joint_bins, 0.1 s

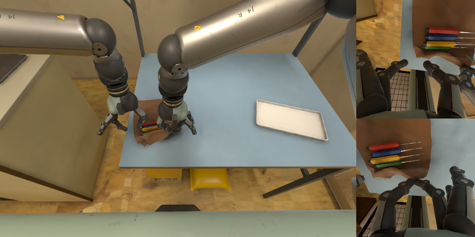R joints 116 7 -117 110 -57 17 -85, 432 18 76, -2 4 -100, 12 -99 -4, 0, tips 0 -13 145, 23 78 145, 0 3 146, -23 77 146. L joints 112 35 -116 112 -71 24 -98, 436 164 83, -22 -5 -97, 13 -99 2, 33, tips 0 26 145, 23 -100 131, 0 -24 147, -23 -102 129. Torso joints 680. Base. Camera 127 0 575, 57 -1 -82, -1 -100 0

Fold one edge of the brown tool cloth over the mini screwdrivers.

128 127 128 138 128 116 136 1 128 128 128 128 128 128 128 128 128 128 128 128 131 129 126 138 132 123 136 63 128 128 128 128 128 128 128 129 128 128 128 128 128 128 128 128
